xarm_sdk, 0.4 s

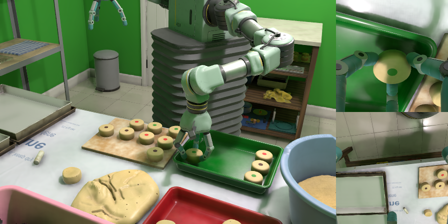R 449 -55 334, 0 0 -100, 0 100 0, 142, tips 0 -82 147, 71 41 147, -71 41 147. L 417 548 50, 0 0 -100, 98 -22 0, 44, tips 0 31 146, 26 -14 146, -25 -14 146. Base. Camera 963 1281 649, -47 -76 -45, -86 52 2
right.set_servo_cartesian([448.9, -55.4, 333.6, 180.0, -0.1, 179.8])
right.set_gripper_position(850)
right.move_thumb(0.0, -81.8, 146.7)
right.move_index(70.7, 40.8, 146.7)
right.move_middle(-70.7, 40.8, 146.7)
left.set_servo_cartesian([416.5, 547.8, 50.0, -180.0, 0.2, 77.5])
left.set_gripper_position(263)
left.move_thumb(0.0, 31.1, 146.0)
left.move_index(26.4, -14.3, 146.2)
left.move_middle(-25.2, -14.2, 145.7)
base.move(0.0, 0.0, 0.0)

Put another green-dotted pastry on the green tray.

right.set_servo_cartesian([449.4, -55.4, 333.4, 180.0, -0.2, 179.9])
left.set_servo_cartesian([417.0, 547.3, 23.8, -180.1, 0.2, 77.5])
left.set_gripper_position(175)
left.move_thumb(0.0, 26.9, 144.9)
left.move_index(20.6, -10.7, 144.2)
left.move_middle(-22.2, -12.2, 144.7)
base.move(-0.1, -0.1, 0.0)
